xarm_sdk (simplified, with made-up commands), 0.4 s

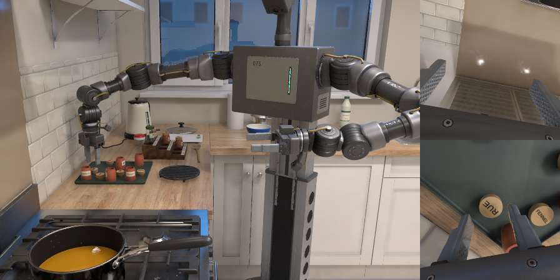R 470 -670 974, 0 0 -100, -9 100 0, 47. L 531 156 1209, 60 -80 -3, 80 60 0, 109. Base. Camera 1454 673 1496, -78 -57 -26, -59 81 1
right.set_servo_cartesian([469.9, -670.1, 974.1, 179.9, -0.3, -174.6])
right.set_gripper_position(361)
left.set_servo_cartesian([531.2, 155.7, 1209.0, 177.7, 88.2, 124.3])
left.set_gripper_position(846)
base.move(0.0, 0.0, 0.0)

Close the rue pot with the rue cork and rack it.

right.set_servo_cartesian([470.0, -670.2, 939.3, 180.1, 0.1, -175.0])
left.set_servo_cartesian([531.2, 155.2, 1209.1, 177.1, 88.2, 123.7])
